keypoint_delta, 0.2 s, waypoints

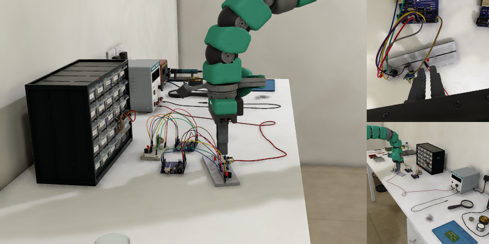R 77 388 1065, 0 100 0, -8 0 100, 10. Camera 437, -1 29 96, 100 3 0

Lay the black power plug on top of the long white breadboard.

R500460530497500495503500505
